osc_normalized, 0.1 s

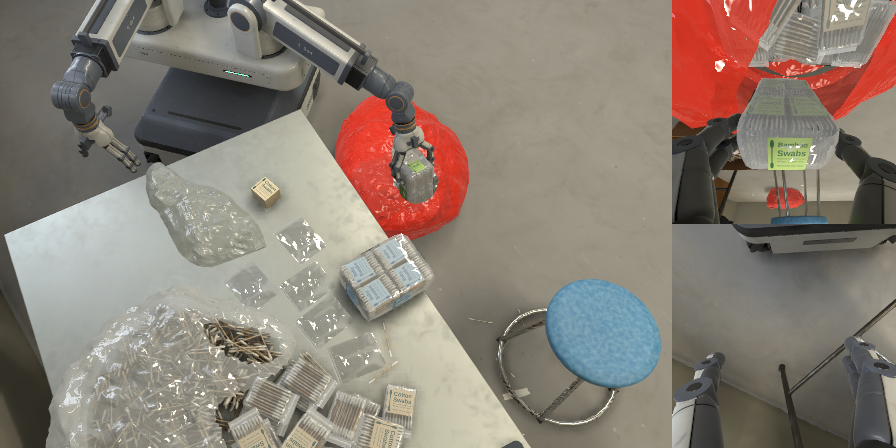R 481 -131 384, 0 0 -100, 0 100 0, 126, tips 0 -75 146, 12 74 147, -12 74 147. L 209 666 260, 28 34 -90, -72 69 4, 90, tips 0 57 145, 12 -50 147, -12 -49 147. Camera 1152 691 1597, -47 -13 -88, -27 96 0

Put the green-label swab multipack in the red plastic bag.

[0.000, 0.000, 0.000, 0.000, 0.000, 0.000, -1.00, 0.000, 0.000, 0.000, 0.000, 0.000, 0.000, 0.000, 0.000, 0.000, -0.001, -0.002, -0.009, 0.000, 0.000, 0.000, -0.19, 0.000, 0.000, 0.000, 0.000, 0.000, 0.000, 0.000, 0.000, 0.000]
